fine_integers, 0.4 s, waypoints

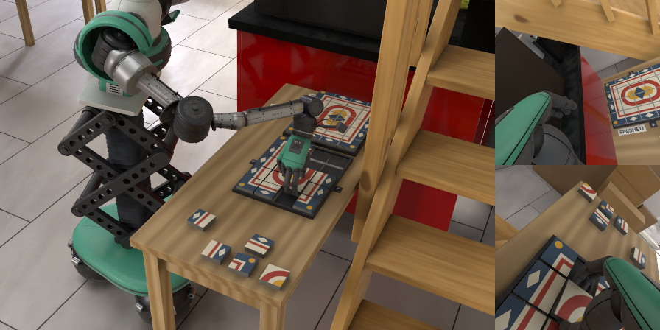R 571 -277 31, 2 11 -99, -33 -94 -11, 53, tips 15 13 125, 24 81 126, 6 81 126, -10 43 56, -22 42 51. L 478 275 382, 0 0 -100, -100 0 0, 96, tips 15 12 123, 21 -106 124, 4 -106 125, -13 -107 122, -28 -104 102. Camera 625 -1619 1081, -12 79 -60, 99 15 1
57113,-27721,3115,-29865,5027,47,5278,1517,1284,12461,2405,8073,12569,581,8051,12604,-1040,4302,5597,-2200,4199,5129,47800,27528,38240,22198,-22205,10,9600,1508,1203,12307,2107,-10567,12423,401,-10621,12530,-1250,-10691,12154,-2810,-10438,10221

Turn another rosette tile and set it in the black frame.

57058,-28121,5056,-29926,5033,53,6093,1530,779,12459,2375,8535,12566,582,8496,12602,-1049,4213,5725,-2131,4100,5238,47830,27531,38222,22201,-22199,4,9600,1508,1203,12307,2107,-10567,12423,402,-10621,12530,-1250,-10690,12154,-2810,-10438,10222
